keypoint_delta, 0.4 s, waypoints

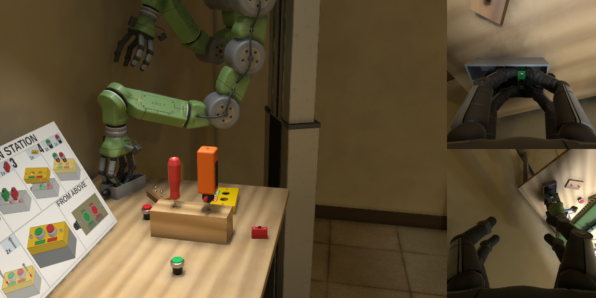R -298 225 1572, -37 88 -29, 65 3 -76, 84, tips 18 -50 147, 18 50 147, -18 50 147, -18 -50 147. L -314 545 1348, -5 100 4, -57 0 -82, 8, tips 18 12 146, 18 -12 146, -18 -12 146, -18 12 146. Base. Camera 579, 0 31 95, 100 0 0

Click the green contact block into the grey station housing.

R499500500t500500500i500501500m500501500r500499500 L491503507517501498508500484t500484492i500523488m500522489r500478489 B500500500
